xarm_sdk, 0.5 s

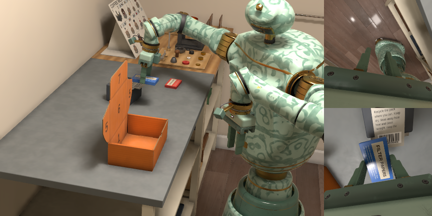R 391 -384 989, 8 -9 -99, -67 -74 1, 55. L 383 263 1011, 1 0 -100, -1 -100 0, 34. Base. Camera 1220 1412 1781, -41 -81 -42, -90 43 5
right.set_servo_cartesian([390.9, -384.0, 988.8, 179.3, -7.0, -42.2])
right.set_gripper_position(422)
left.set_servo_cartesian([382.7, 262.9, 1011.4, -179.9, -0.5, -0.7])
left.set_gripper_position(261)
base.move(0.0, 0.0, 0.0)

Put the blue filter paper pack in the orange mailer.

right.set_servo_cartesian([419.4, -238.1, 988.9, 179.8, -6.9, -42.2])
right.set_gripper_position(378)
left.set_servo_cartesian([382.5, 263.1, 1011.3, -180.0, -0.5, -0.7])
base.move(0.0, 0.1, 0.0)
